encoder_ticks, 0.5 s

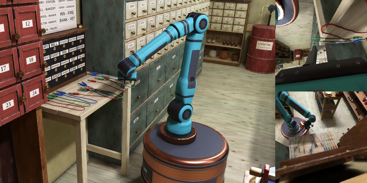R joints -55 -11 130 -39 94 134, 370 198 60, 28 -71 -64, 93 36 0, 26. Camera -354 1794 678, 35 -86 -36, -92 -39 4
1419,1924,3527,1599,3112,3569,26

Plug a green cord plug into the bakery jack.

1408,1885,3544,1471,2939,3363,23
